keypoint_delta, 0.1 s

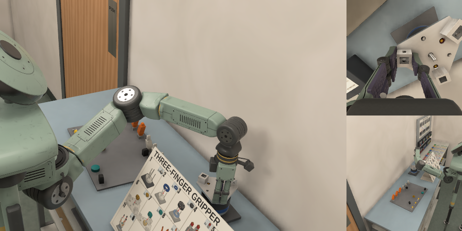R 226 883 990, 0 100 2, 4 -2 100, 28. Base. Camera 1014, 5 52 85, 100 -9 0

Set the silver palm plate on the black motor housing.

R500501500499500486500499513 B500500500
